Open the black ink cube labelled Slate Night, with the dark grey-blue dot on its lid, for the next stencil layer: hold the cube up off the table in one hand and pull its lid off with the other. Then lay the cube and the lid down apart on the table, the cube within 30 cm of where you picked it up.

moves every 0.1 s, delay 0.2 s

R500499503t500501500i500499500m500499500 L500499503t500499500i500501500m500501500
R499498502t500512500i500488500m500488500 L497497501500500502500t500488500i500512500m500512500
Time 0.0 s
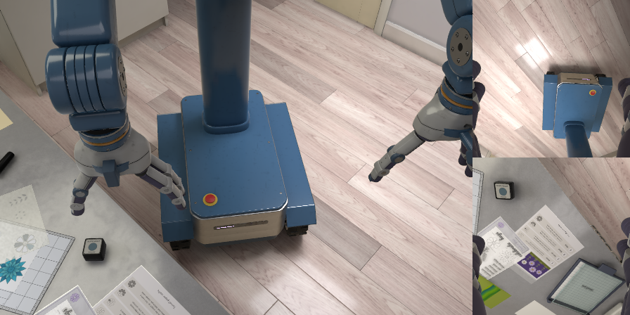C551 R462640342500600500599500515126t500425646i512574647m488574647e450552422 L573640359500600500401500485126t500575645i512426647m488426647e561552439

R497500502 L493497501499501504500t500488500i500512500m500512500
R496502503t500510499i500490499m500490499 L488497501499501508500t500490500i500511500m500511500
R495503504500501500500t500507499i500490499m500490499 L481495500499502513500t500493500i500511500m500511500
R493503504t500506500i500489500m500489500 L476494499498503517500t500494500i500511500m500511500
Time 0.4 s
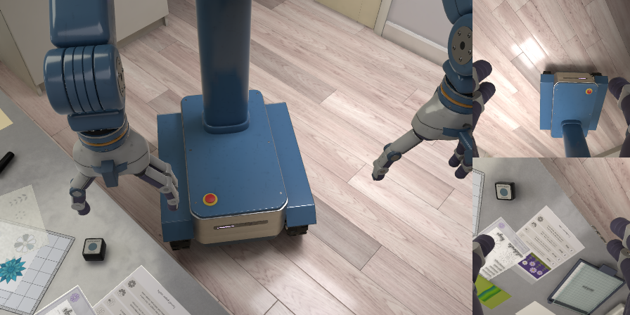C551 R461640342500600500599500515109t500436646i512562647m488562647e449552422 L571639358496600500401496486109t500564646i512437647m488437647e561552439

R491505504500501501500t500506500i500488500m500488500 L474494499498504518500t500494500i500511500m500511500
R489506504t500506500i500488500m500488500 L474494499498504519500t500494500i500511500m500511500
R487508504500502500500t500507500i500488500m500488500 L473494499497504519500t500493500i500511500m500511500
R485509505500502500500t500508500i500488500m500488500 L472494499497504519500t500492500i500511500m500511500
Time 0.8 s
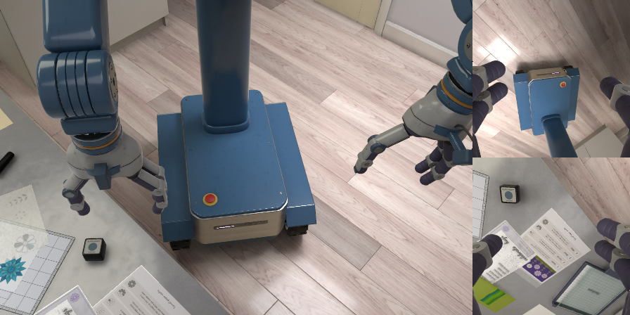C551 R458642343499600501599501514088t500444646i512549647m488549647e448552422 L560637357472596498405472491089t500556646i512450647m488450647e563553439

R483510505500502501500t500509500i500489500m500489500 L472494499497504519500t500491500i500512500m500512500
R482511505499502501500t500509500i500495500m500495500 L472494499496504520500t500491500i500505500m500505500
R482511505500502500500t500509500i500496500m500496500 L474494499496503519500t500491500i500505500m500505500
R482510505500503500500t500509500 L473494499496503519500t500491500
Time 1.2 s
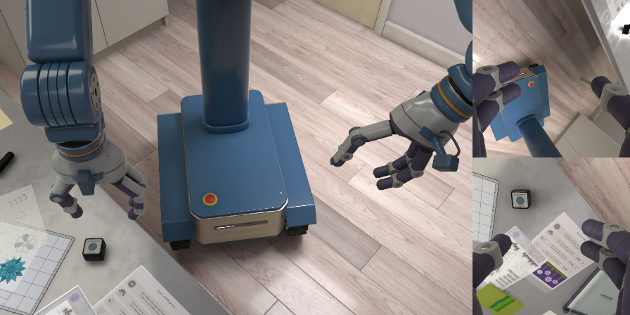C551 R451647343499600501599501511065t500454646i512535647m488535647e444553421 L547634355446584497416446499065t500547646i512464647m488464647e565557437

R482511505t500502500i500496500m500496500 L472494499495503519500t500500499
R483510505499502500500t500509499i500491499m500491499 L471495499494503519500t500494499i500507499m500507499
R484509505499502500500t500503500i500498500m500498500 L471495499494503518500i500501500m500501500
R486507505499502500500t500511498i500495499m500495499 L470495499494503518500t500493499i500504499m500504499
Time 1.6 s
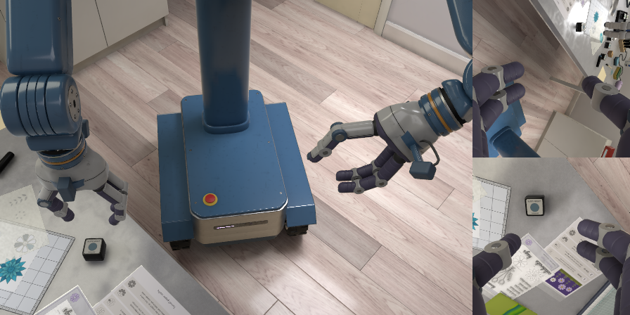C551 R444652345499600501600501508053t500462646i512532647m488532647e438554420 L535632353424565495435425507055t500540646i512467647m488467647e565561434

R488507504500502500500t500500501i500505500m500505500 L470494499493502519500t500498500i500497500m500497500
R490505503t500499500 L472494499493501518500
R492503503500501500500 L473495499493501517500
R494501503499501500500 L477495500494500513500
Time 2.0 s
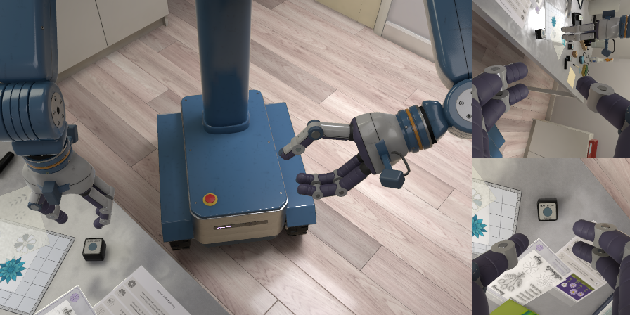C551 R439655345500600500600500505042t500469645i512528646m488528646e434555420 L523630351411545493455412516046t500533645i512470646m488470646e563567431

R496501503t500499500 L484496502495500509500
R497500504 L491497503497500505500
hold
R499499502
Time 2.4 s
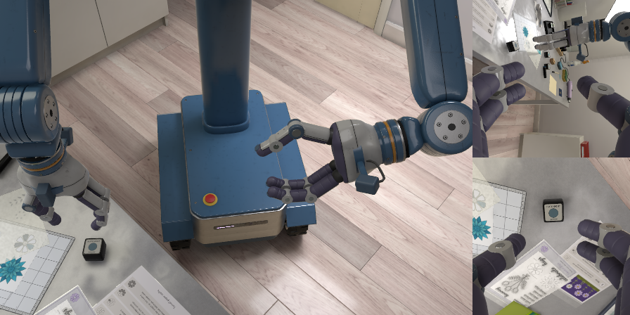C551 R436657346500600499600500504050t500466645i512533646m488533646e432555420 L513628349404525491474407525050t500534645i512467647m488467647e560571429

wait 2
R499499503500501500500
hold
L499498505
hold
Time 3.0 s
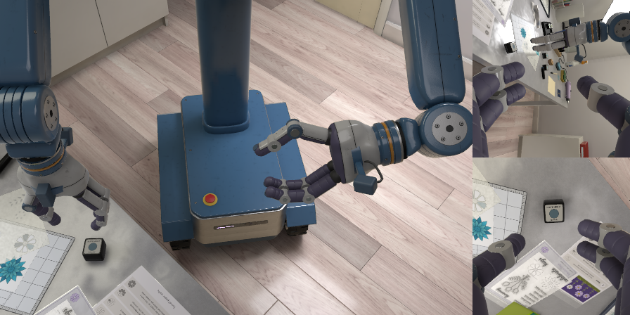C551 R436657346500600500600500504050t500466645i512533646m488533646e432555420 L513628349403524491474407526050t500534645i512467647m488467647e560572429

hold
R499500502
R499506502
R500514502
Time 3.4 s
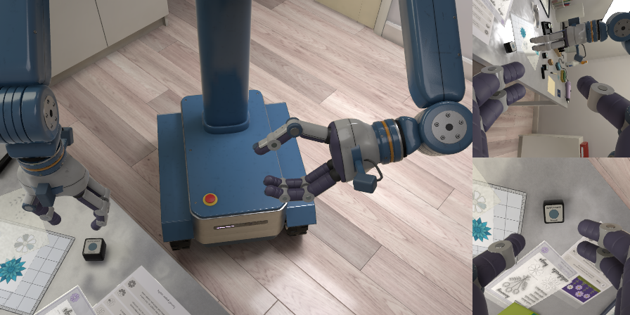C551 R436657346500600500600500504050t500466645i512533646m488533646e432555420 L513627349403524491474407526050t500534645i512467647m488467647e560571429

R501529502
R502540502
R501539501500499501500
R500532501
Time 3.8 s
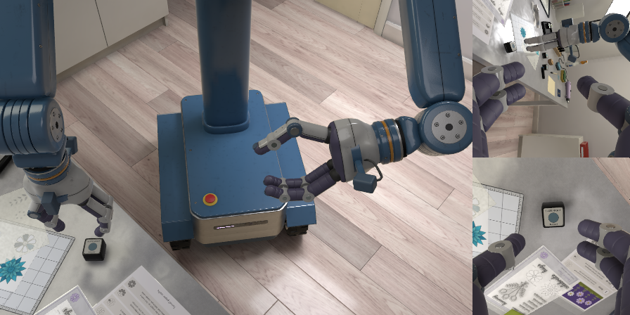C551 R437664346500600500600500504050t500466645i512533646m488533646e432559417 L513627349403524491474407526050t500534645i512467647m488467647e560571429

R500522503t500505500i500497500m500497500
R499512503t500504500i500496500m500496500
R499505503t500512500i500489500m500489500
R499501503t500511500i500489500m500489500
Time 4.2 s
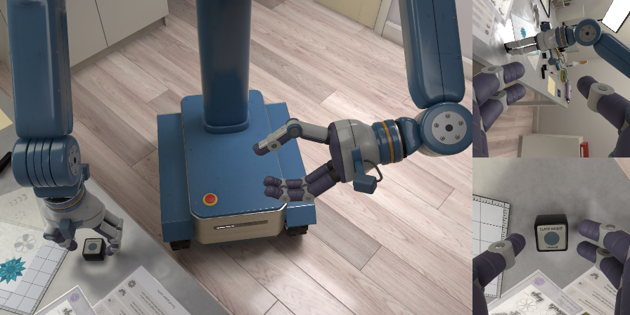C551 R437679345499600500600501505049t500467645i512533646m488533646e434569413 L513627349403524491474407526050t500534645i512467647m488467647e560571429

Rt500503500i500498500m500498500
R499499502t500510497i500493498m500493498
Rt500518493i500487496m500487496
Rt500521491i500484495m500484495
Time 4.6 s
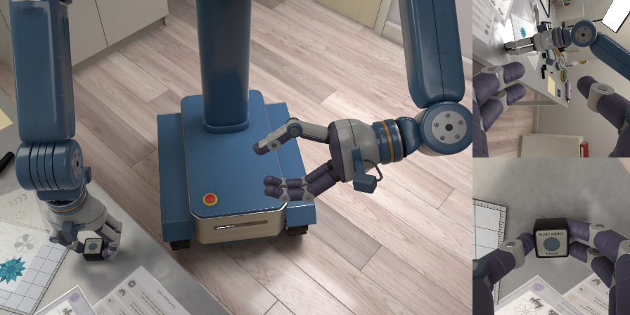C551 R437681345500600500600500505031t500476646i512524647m488524647e434570412 L513627349403524491474407526050t500534645i512467647m488467647e560571429

Rt500519492i500484495m500484495
Rt500520492i500482495m500482495
R499498503
R499498504
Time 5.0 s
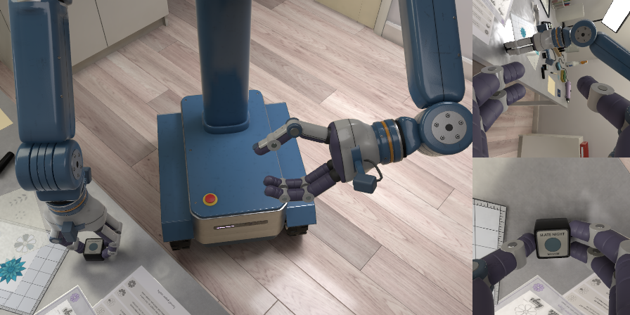C551 R437681345500600500600500505028t500479644i512524646m488523646e434570412 L513627349403524491474407526050t500534645i512467647m488467647e560571429

hold
hold
hold
R499492502 L496498503499500502500
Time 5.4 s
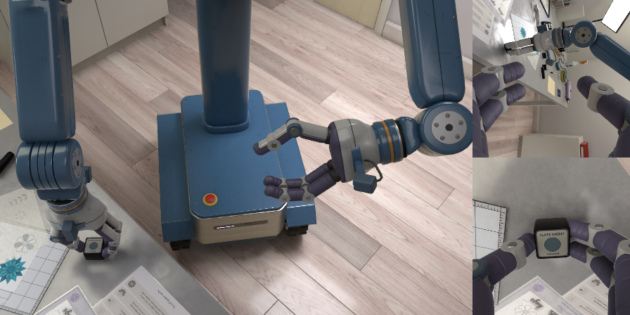C551 R437681346500600500600500505027t500478645i512523646m488523646e434569413 L513627349403524491474407526050t500534645i512467647m488467647e560571429

R499484503500501499500 L492497502498500505500
R501473503501504497500 L485496501495499508500
R504467504503508495500 L478495501493499511500
R507470504504512493500 L473495500492499514500
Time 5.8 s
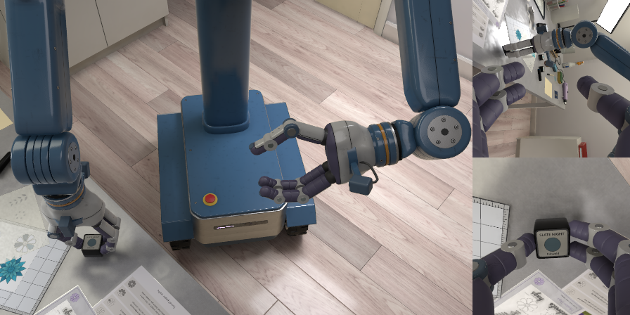C551 R437678346500600500600500504027t500478645i512523646m488523646e434567413 L511627349403521491477406527050t500534645i512467647m488467647e559572428

R508477504505514491500 L471495499491498515500
R509482503505514490500 L471495499490498515500
R510484503505513489500 L472495500490498515500
R512484503506513488500 L472494501490497515500
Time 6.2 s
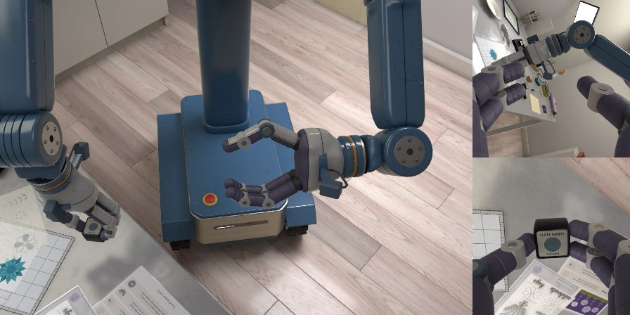C551 R441665347513599505598488485027t500478645i512523646m488523646e431562416 L499625347401498487497408540050t500534645i512467647m488467647e553578426

R512483503506513488500 L475495502490496514500
R512482503506512488500 L477497503491496513500
R511481501506512488500 L481498504492497511500
R512480501506511487500 L488498504494498508500
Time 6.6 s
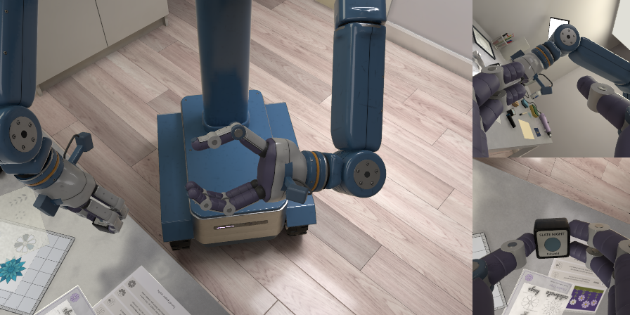C551 R448658347532594510590474465027t500478645i512523646m488523646e429562417 L487623345404475485514417554050t500534645i512467647m488467647e546588424

R512479501506511486500 L493498506496499505500
R512477500506510486500
R512476500506509486500
R512475500507509486500 L500500507
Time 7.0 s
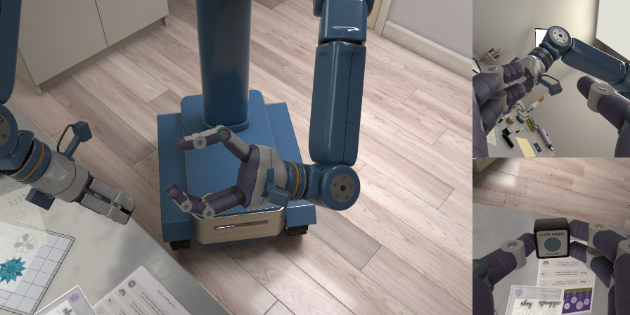C551 R454649346551585511576461447027t500478645i512523646m488523646e426562417 L483622344408463485521424561050t500534645i512467647m488467647e542597424

R511473499507509485500
R510471499507508484500t500519493i500483494m500483494
R509470500506507484500
R509469500506506484500
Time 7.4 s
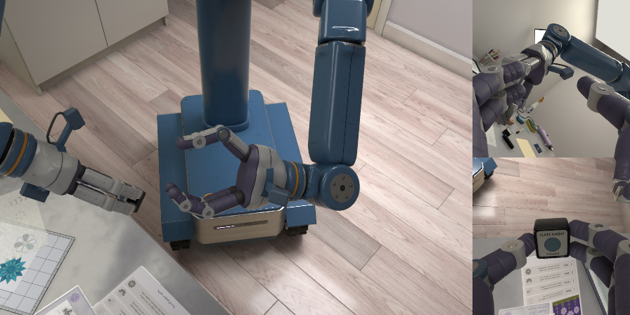C551 R460637344570570512559453434027t500478645i512523646m488523646e423563417 L483622344408463485521424562050t500534645i512467647m488467647e542597424

R508468499506505484500
R506468499506504484500
R504470500505503485500
R503477502503503489500
